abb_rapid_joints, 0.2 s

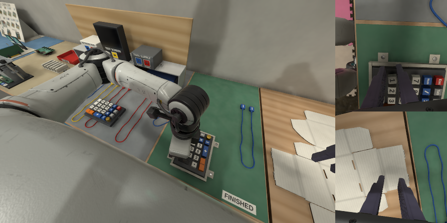R joints 96 71 -85 114 96 -99 -116, 398 -335 127, 0 0 -100, 34 94 0, 30. L joints 81 24 -87 129 -97 95 25, 284 56 37, 0 0 -100, 98 20 0, 22. Torso joints 296. Base. Head 25 52. Camera 138 32 457, 56 26 -79, 42 -91 0
T_ROB_R: MoveAbsJ [96.1,70.6,-84.5,114.2,96.2,-99.3,-116.1], vmax, fine, tool0;
T_ROB_R: g_MoveTo 29.7;
T_ROB_L: MoveAbsJ [80.5,24.3,-86.8,128.8,-97.3,94.9,25.3], vmax, fine, tool0;
T_ROB_L: g_MoveTo 22.5;
Set_torso [295.6];
Set_base [0.0,0.0,0.0];
Set_head [25.1,52.0];

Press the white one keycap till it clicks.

T_ROB_R: g_MoveTo 30.2;
